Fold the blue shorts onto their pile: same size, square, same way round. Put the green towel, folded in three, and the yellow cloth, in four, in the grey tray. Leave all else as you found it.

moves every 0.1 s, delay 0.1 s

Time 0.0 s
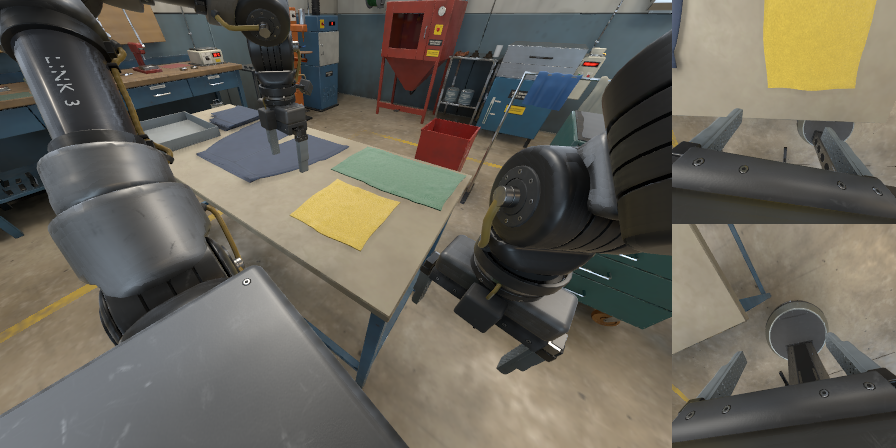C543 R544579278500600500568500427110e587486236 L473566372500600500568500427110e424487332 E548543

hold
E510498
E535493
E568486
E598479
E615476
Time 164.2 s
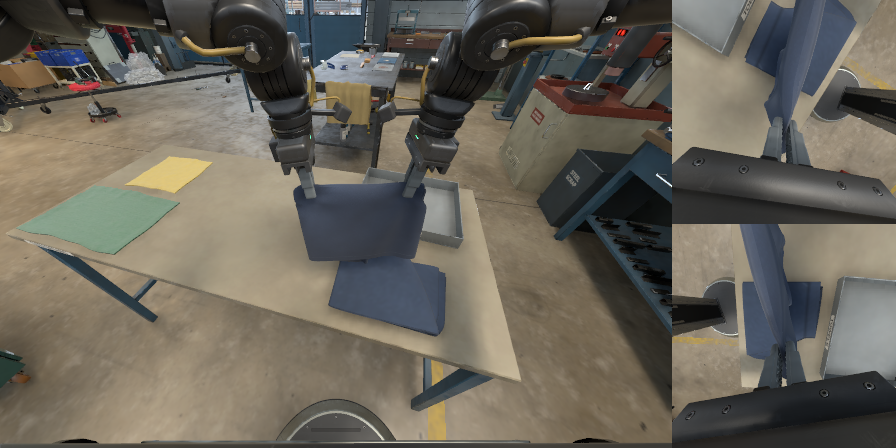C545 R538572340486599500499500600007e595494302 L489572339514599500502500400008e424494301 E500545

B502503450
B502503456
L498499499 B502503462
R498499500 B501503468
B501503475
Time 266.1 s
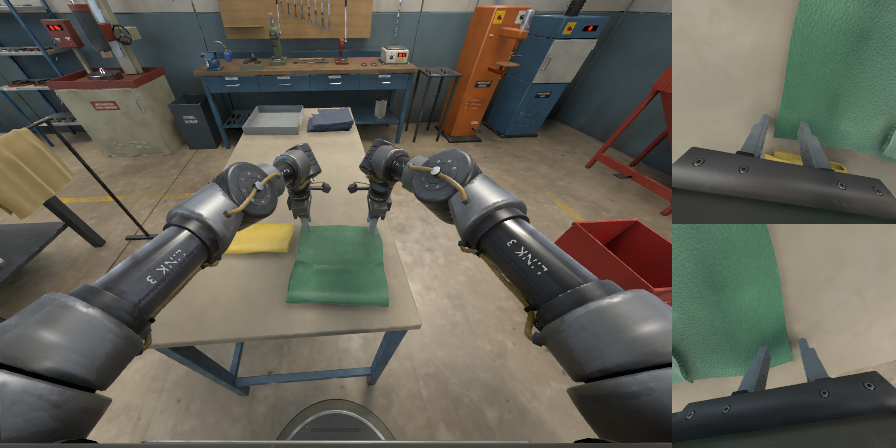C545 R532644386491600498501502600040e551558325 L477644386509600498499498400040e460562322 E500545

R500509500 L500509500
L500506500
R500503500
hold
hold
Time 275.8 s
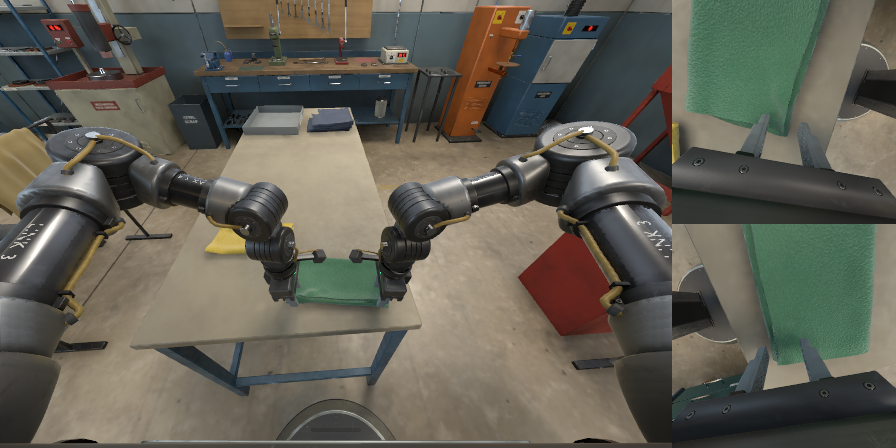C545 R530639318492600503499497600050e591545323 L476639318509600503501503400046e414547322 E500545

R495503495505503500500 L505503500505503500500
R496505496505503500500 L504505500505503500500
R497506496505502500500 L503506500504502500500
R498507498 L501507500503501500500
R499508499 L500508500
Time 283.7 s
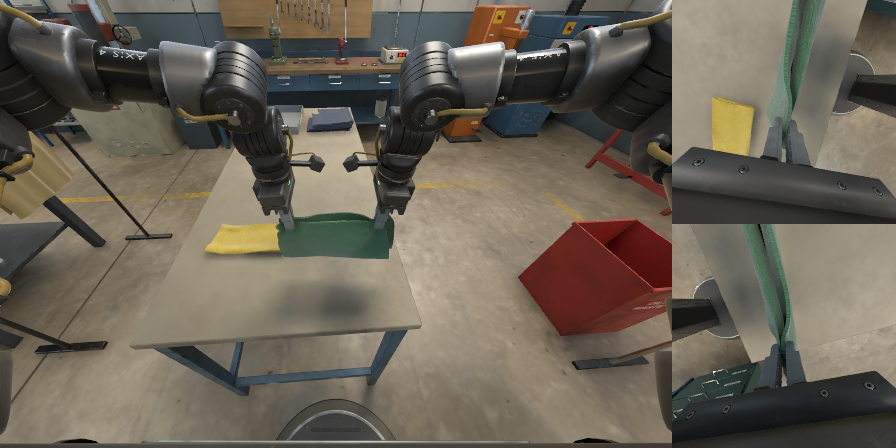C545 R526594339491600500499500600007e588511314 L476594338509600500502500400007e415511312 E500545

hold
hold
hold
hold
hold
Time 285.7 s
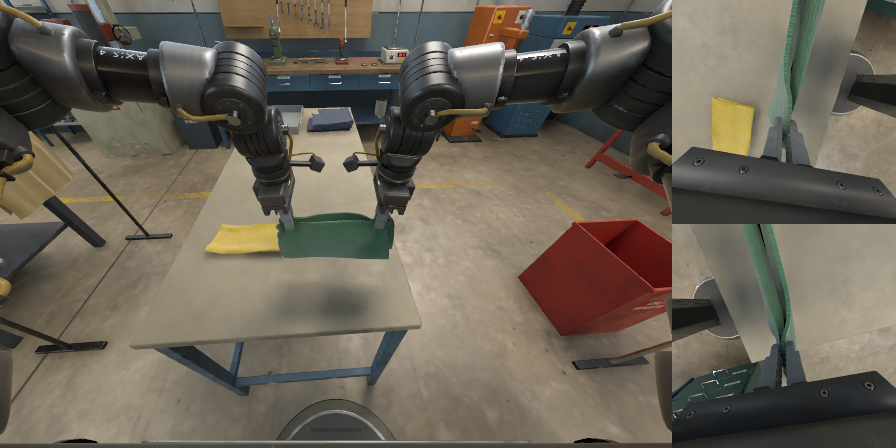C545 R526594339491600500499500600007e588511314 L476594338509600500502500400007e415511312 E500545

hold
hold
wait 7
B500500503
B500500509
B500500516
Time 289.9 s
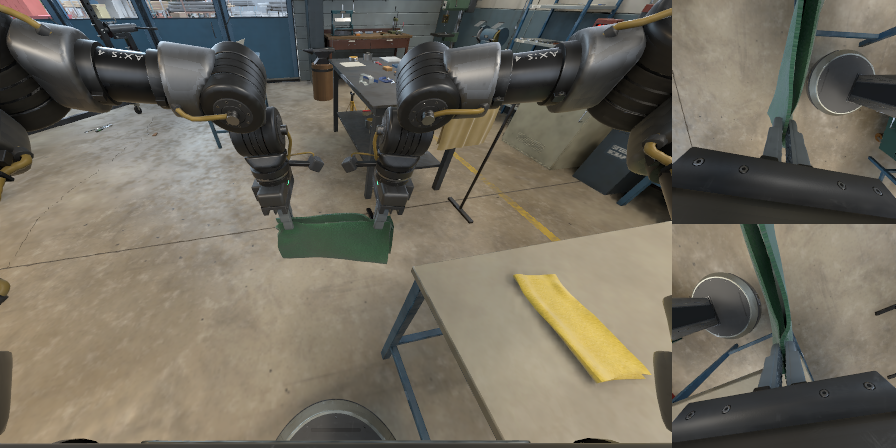C545 R526594339492600500498500600007e589511313 L475594338509600500502500400007e416511313 E500545

B500500535
B500500529
R502499500 B500500523
L501500500 B500500516
L502500500 B500500508
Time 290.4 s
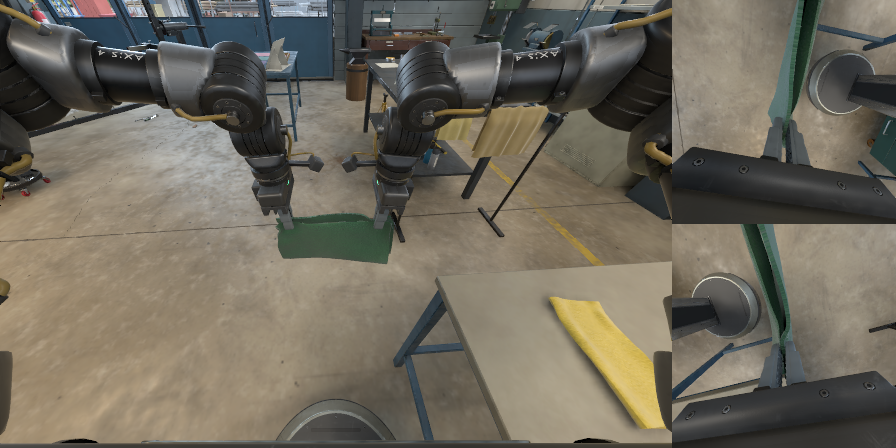C545 R526594339492600500498500600007e588511314 L475594338509600500502500400007e415511312 E500545

R501500499 B502500502
B510500500
B521500500
B533500500
L499502504499500500500 B543500499
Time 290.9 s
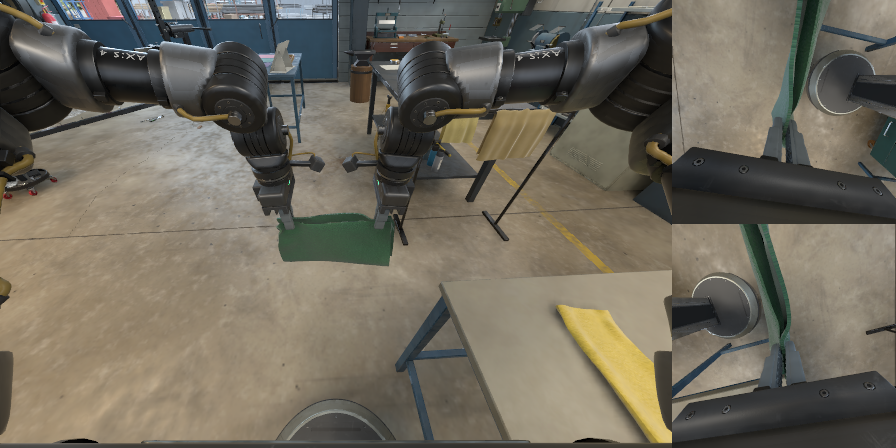C545 R526594339492600500498500600007e587511315 L476594339509600501502501400007e415511313 E500545

B552500499
B558500500
B564500500
L500500501 B566500500
B567500500
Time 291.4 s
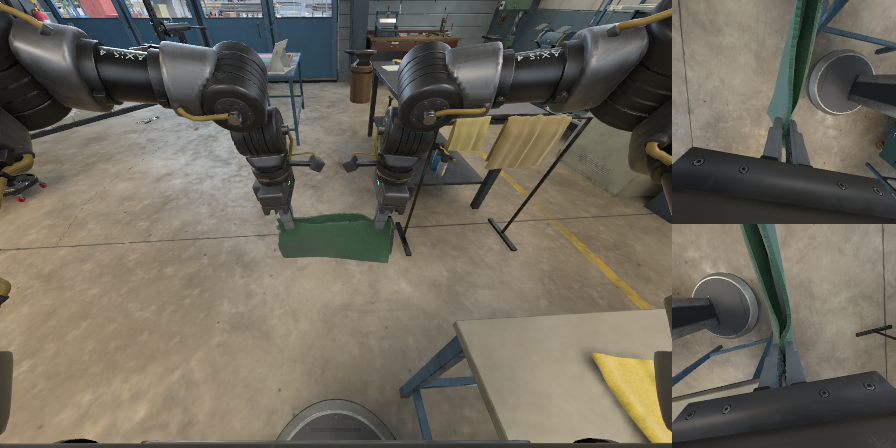C545 R526594339492600500498500600007e587511315 L476594338509600500502500400007e415511312 E500545

B564500500
B561500500
B554500500
B545500500
B535500500
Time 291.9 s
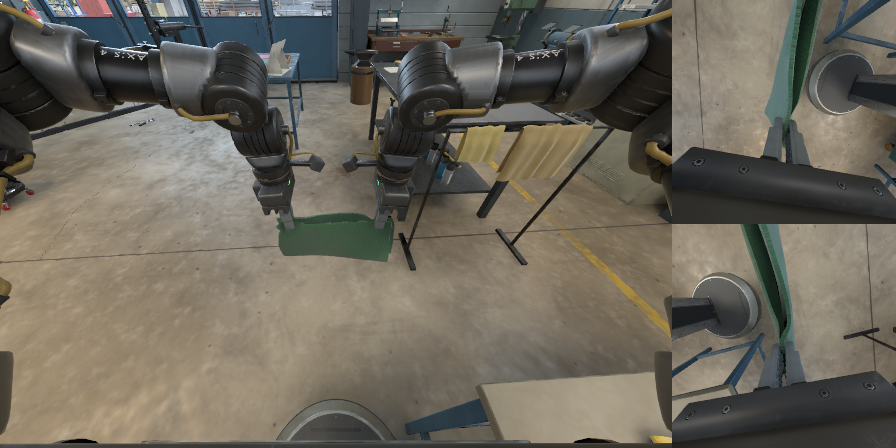C545 R526594339492600499498500600007e587511313 L476594338509600500502499400007e415511311 E500545

B524500500
B513500500
hold
B500500500
B501500500
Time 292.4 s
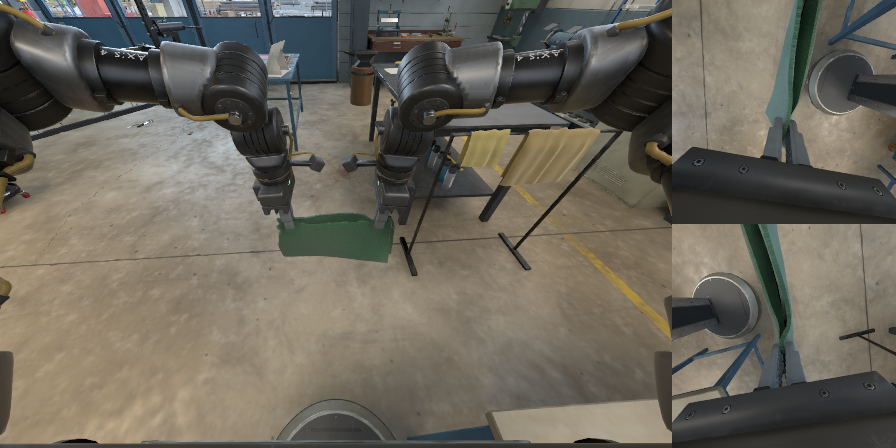C545 R526594339492600500498500600007e587511314 L476594338509600500502500400007e415511312 E500545

B503500500
L500501502500500500500 B504500500
B505500500
B506500500
B506500500
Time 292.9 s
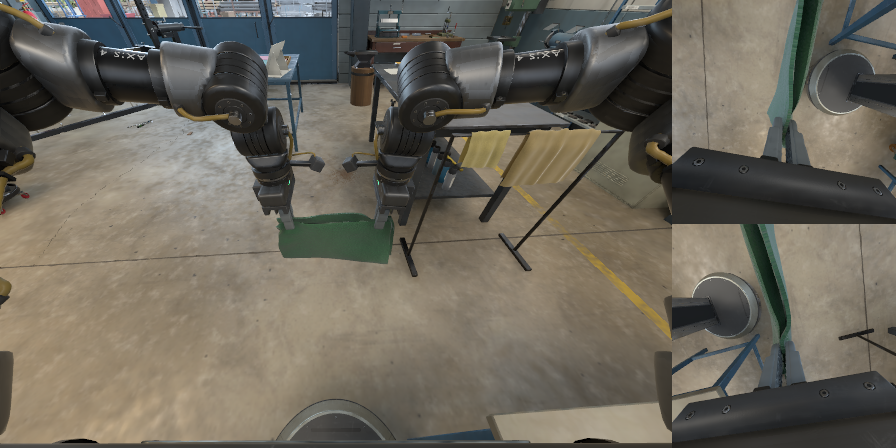C545 R526594339492600500498500600007e587511314 L476594338509600500502500400007e415511312 E500545

B507500500
B508500500
B509500500
B509500500
B509500500
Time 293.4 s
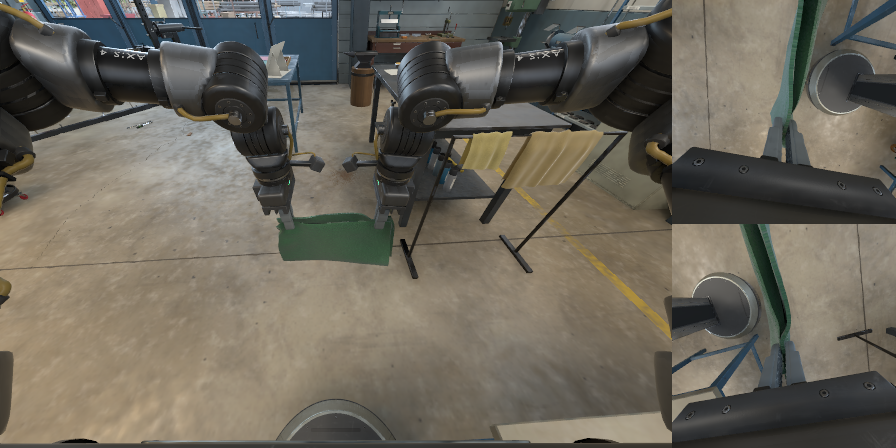C545 R526594339492600500498500600007e587511314 L476594338509600500502500400007e415511312 E500545

B510500500
B511500500
B511500500
B511500500
B511500500
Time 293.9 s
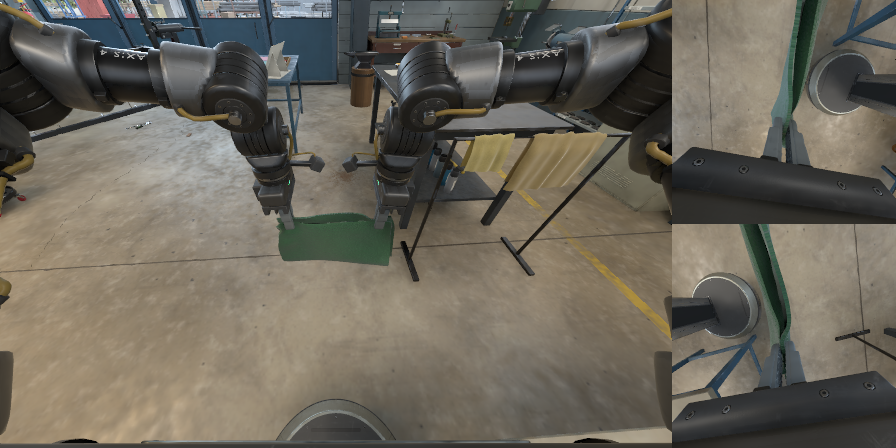C545 R526594339492600500498500600007e587511314 L476594338509600500502500400007e415511312 E500545

B511500500
B511500500
B510500500
B510500500
B510500500
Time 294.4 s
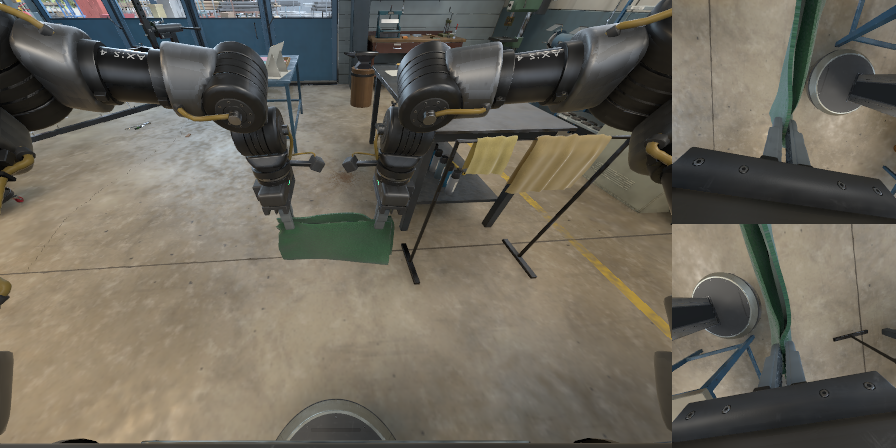C545 R526594339492600500498500600007e587511314 L476594338509600500502500400007e415511312 E500545

B510500500
B510500499
B509500499
B508500500
B507500500
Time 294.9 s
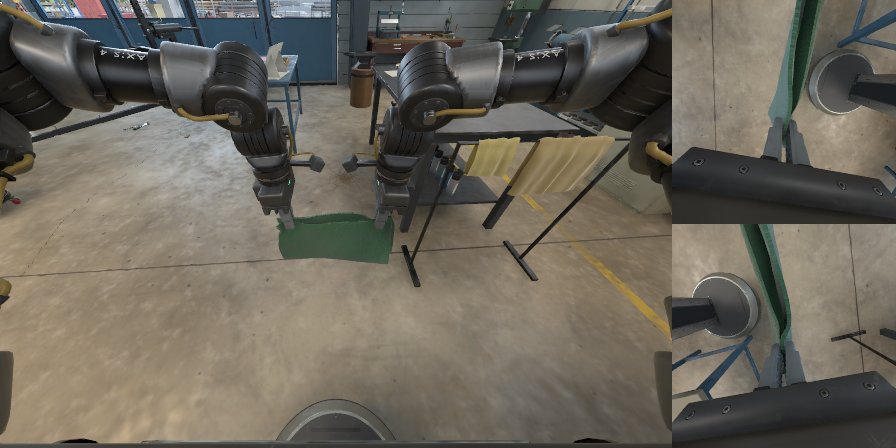C545 R526594339492600500498500600007e587511314 L476594338509600500502500400007e415511312 E500545

B507500500
B506500500
B506500500
B505500500
B504500500
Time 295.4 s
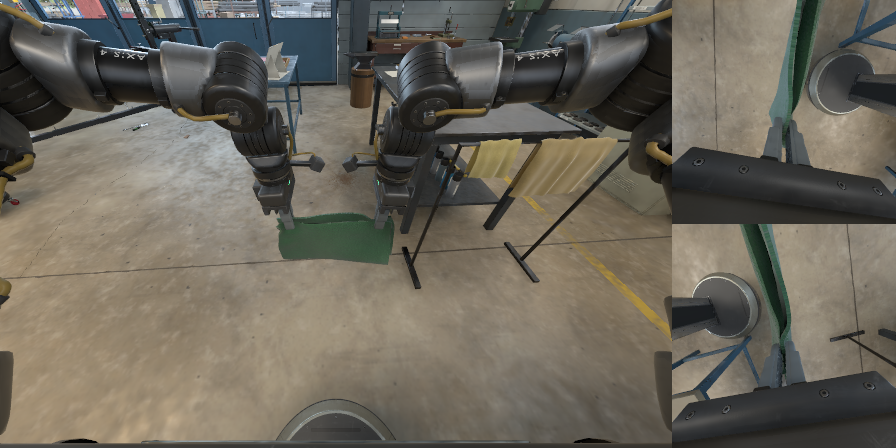C545 R526594339492600500498500600007e587511314 L476594338509600500502500400007e415511312 E500545

hold
B501500500
hold
hold
hold
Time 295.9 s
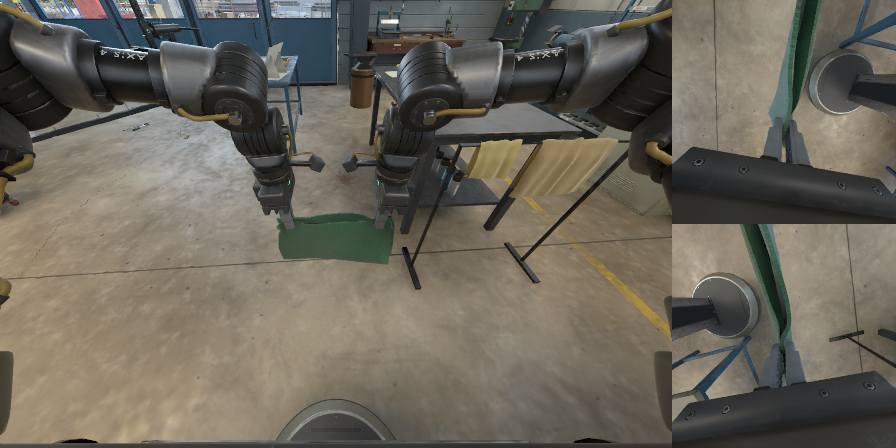C545 R526594339492600500498500600007e587511314 L476594338509600500502500400007e415511312 E500545

hold
hold
hold
hold
hold
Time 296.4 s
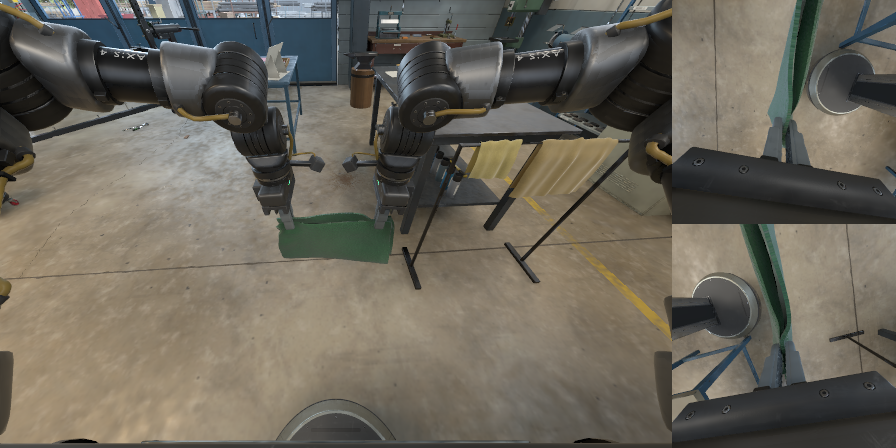C545 R526594339492600500498500600007e587511314 L476594338509600500502500400007e415511312 E500545

hold
hold
hold
hold
hold
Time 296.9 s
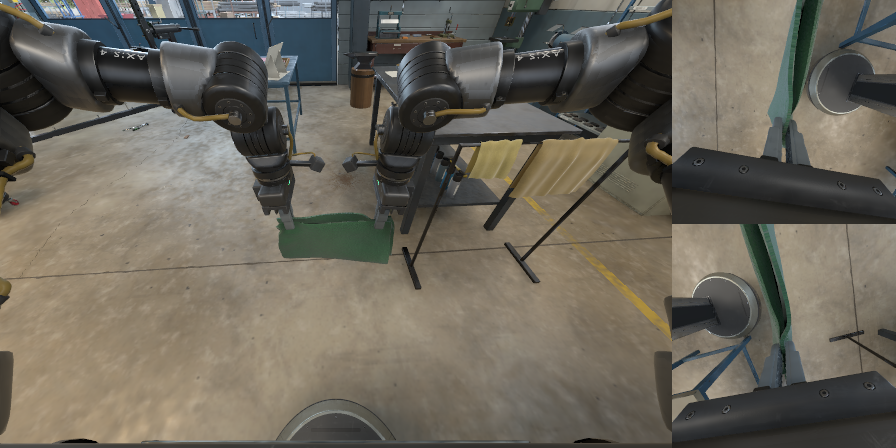C545 R526594339492600500498500600007e587511314 L476594338509600500502500400007e415511312 E500545

hold
hold
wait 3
B500500504
B500500516
B500500534
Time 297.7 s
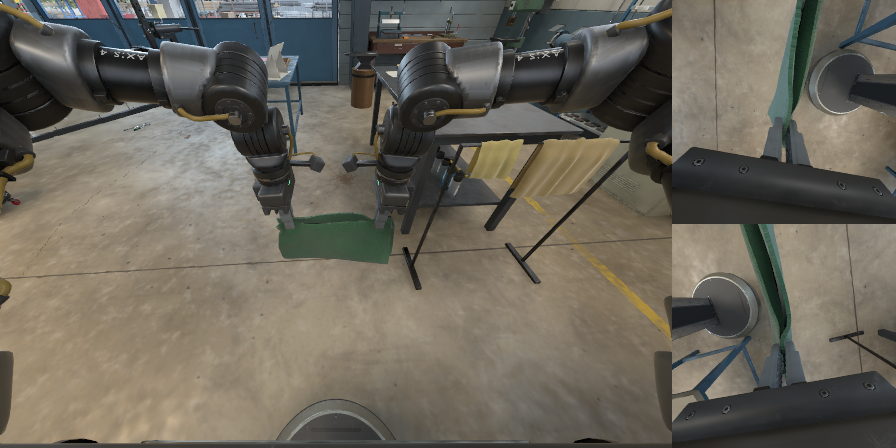C545 R526594339492600500498500600007e588511314 L476594338509600500502500400007e415511312 E500545

R497500500 L497500500 B500500550
B500500563
B504500577
L498499500 B505499577
B501499564
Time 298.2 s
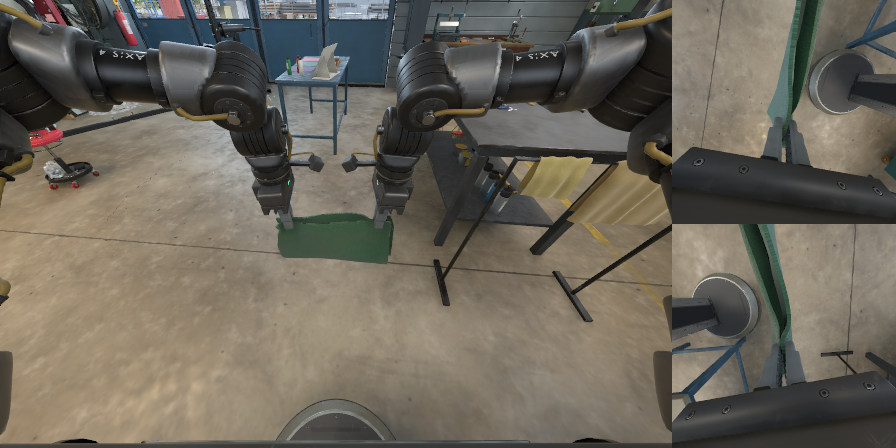C545 R526594339492600500498500600007e590511313 L475594339509600501502500400007e417511315 E500545

B498499551
B498499536
L503497496 B498499519
R502499499 L502500500 B504500505
R502501502 L502502503 B517499499
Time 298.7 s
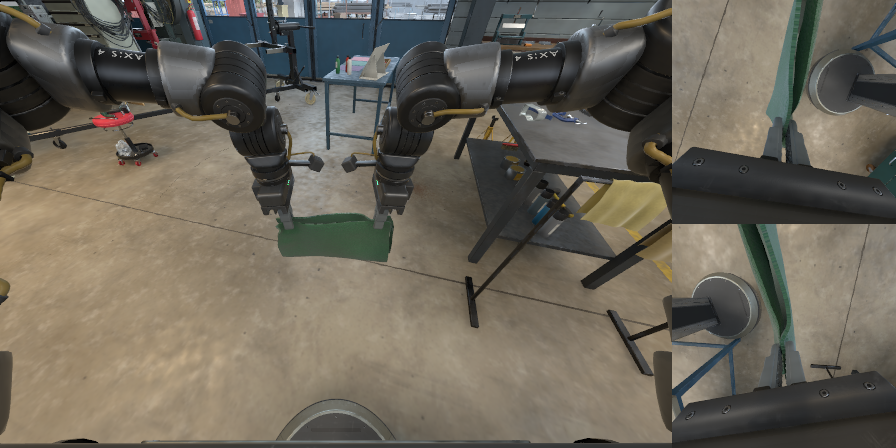C545 R526594339492600500498500600007e587511316 L475593339509600501502500400007e415511313 E500545

B533499500
B543500504
B542500506
B532500504
B515500502
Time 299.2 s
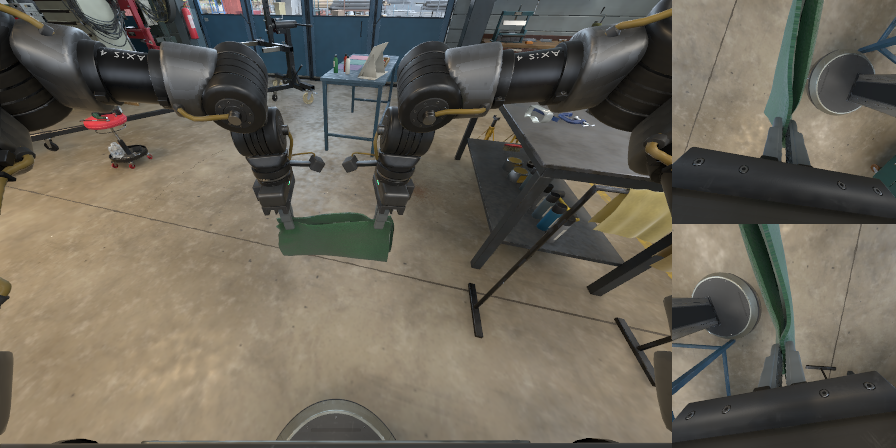C545 R526595338492600499498501600007e588511312 L476595338509600499502499400007e415511309 E500545

B504500499
B502500491
B505500483
B508500477
R502505508 L502505508 B512500473
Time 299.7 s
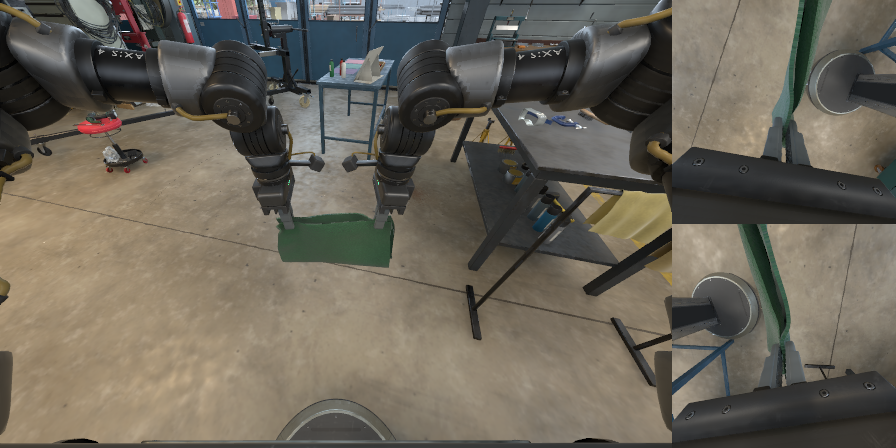C545 R526593340492600501498499600007e587511317 L476593339509600501502501400007e415511314 E500545

B515500468
B517499463
R501498496 B519499458
B521499454
R501501501 B523499450
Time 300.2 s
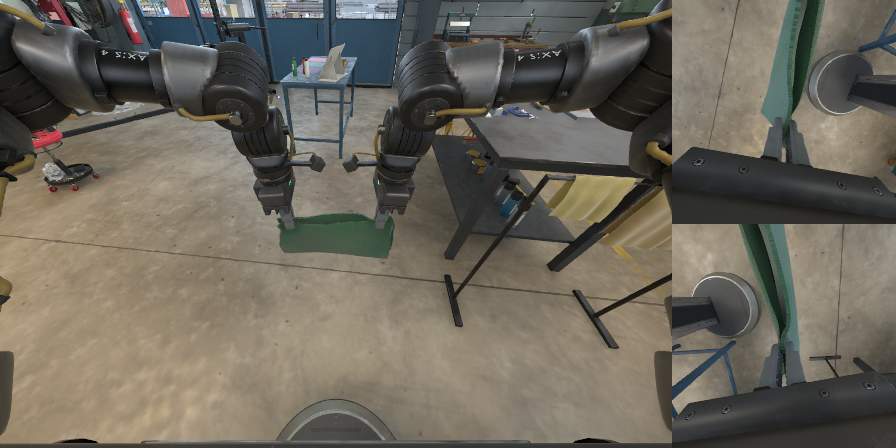C545 R527594339492600500498500600007e587511315 L476594339509600501502500400007e415511313 E500545

B526499443
R501500502500501500500 L501501502500501500500 B528499440
R502499499 B529498435
B531498430
L502499499 B532498428
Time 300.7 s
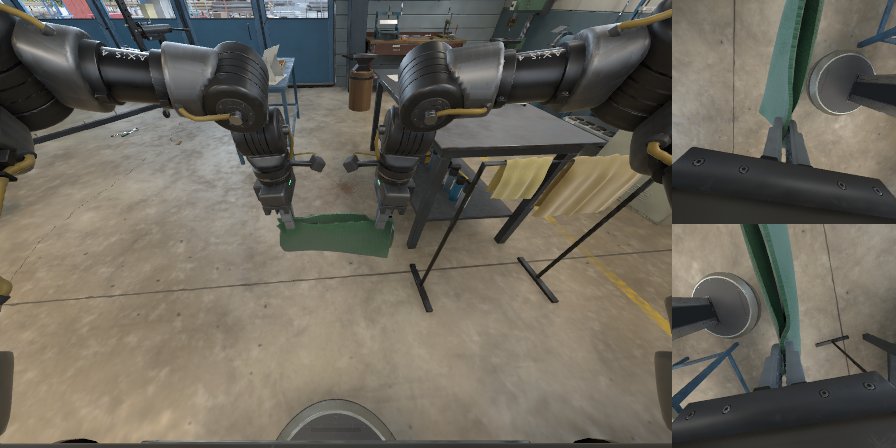C545 R527594339492600500498500600007e588511314 L476594339509600500501500400007e416511312 E500545

B534498426
B535497422
B536497419
B536497418
B538497416
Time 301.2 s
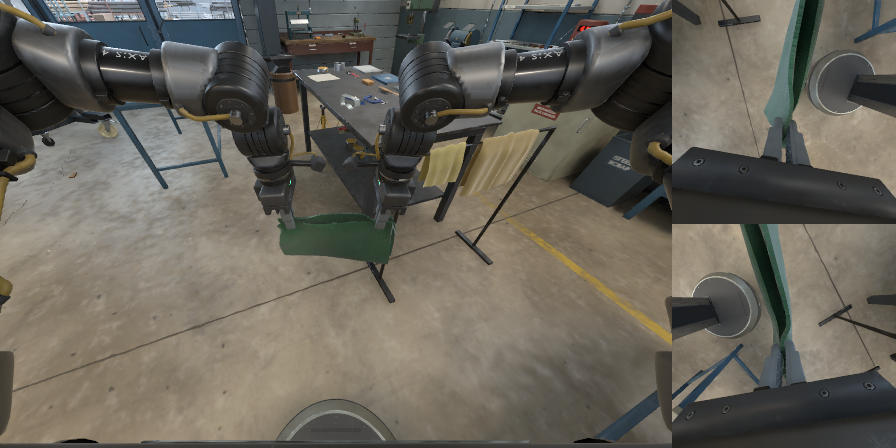C545 R527594339492600500498500600007e588511314 L476594338509600500502500400007e416511312 E500545

B539497414
B539496414
B538496413
R502500499500501500500 B538496414
B539496416
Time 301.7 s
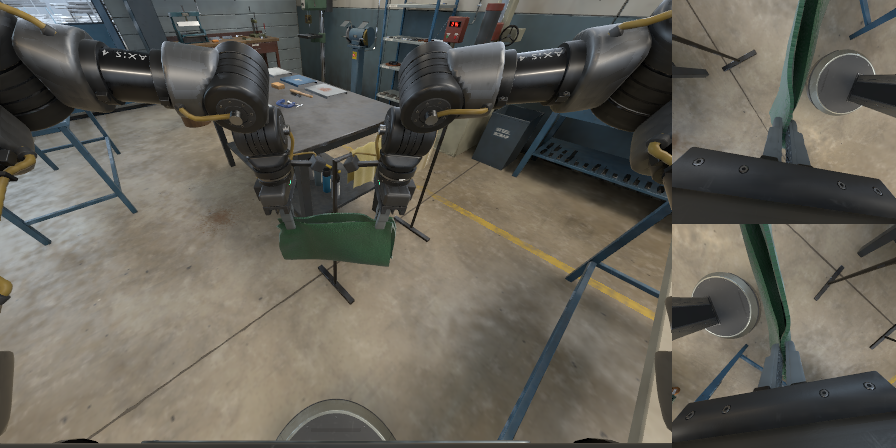C545 R527594339492600500498500600007e588511314 L476594338509600500502500400007e416511312 E500545

B539496416
B537496418
B537496419
R500499499 B536497422
B535497425
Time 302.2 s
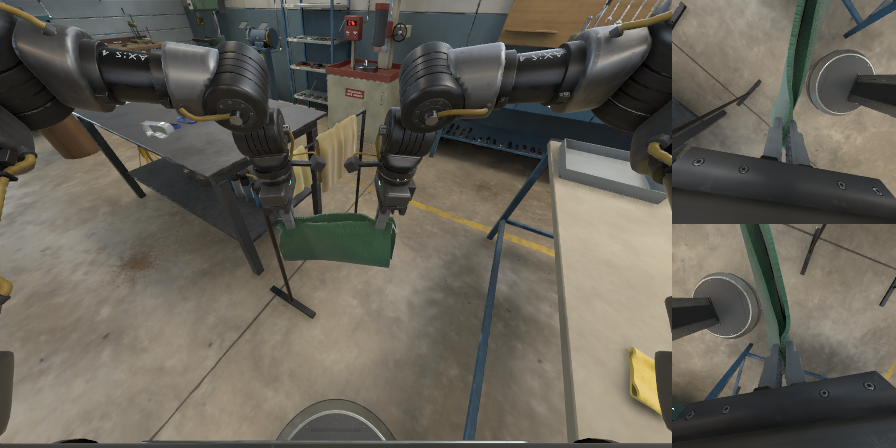C545 R527594339492600500499500600007e588511314 L476594338509600500502500400007e415511312 E500545

B533497427
B532497430
B530497436
B528497439
B526498445
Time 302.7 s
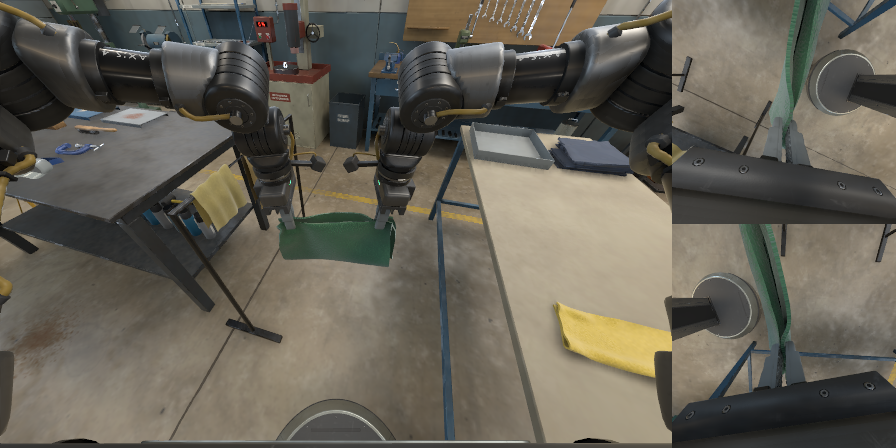C545 R527594339492600500499500600007e585511314 L476594338509600500502500400007e413511308 E500545

B524498451
R499499499 B523498455
B520498458
R500499499500500500500 L499500499 B518499464
B515499469
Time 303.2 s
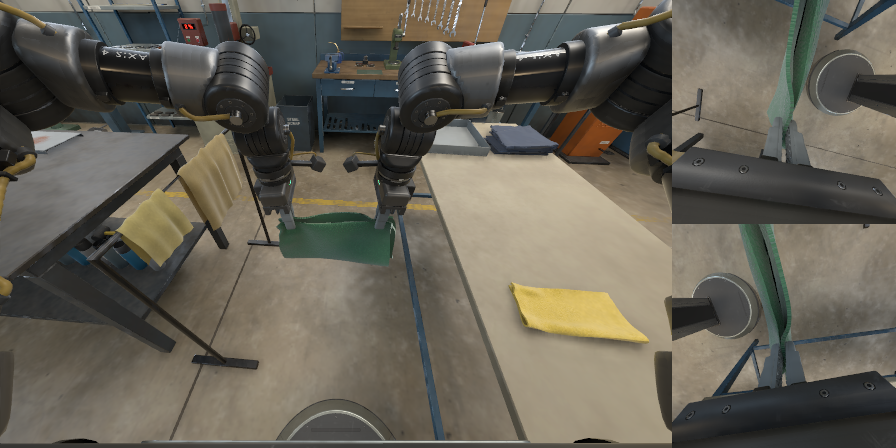C545 R527594339492600500499500600007e586511314 L476594338509600500502500400007e414511310 E500545

R499499499 B513499472
L499499499 B511499477
B508499483
R499500500 B505499488
B503499493
